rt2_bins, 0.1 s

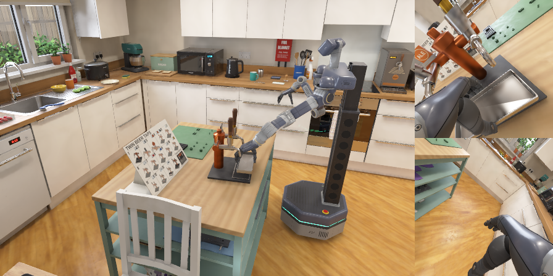R 331 -404 112, 0 0 -100, 100 0 0, 96, tips 15 -12 123, 21 106 124, 4 106 125, -13 107 122, -28 104 102. L 479 674 79, -1 -1 -100, -100 -7 1, 80, tips 15 0 124, 21 -95 125, 4 -95 125, -12 -95 122, -28 -91 109. Base. Camera 257 2104 877, 28 -87 -42, -95 -30 0

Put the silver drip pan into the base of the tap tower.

0 128 128 128 128 128 128 0 128 128 128 128 128 128 128 128 128 128 128 128 128 128 128 132 129 124 128 128 128 82 128 128 128 128 128 128 128 128 128 128 128 128 128 128 128 128 128 128
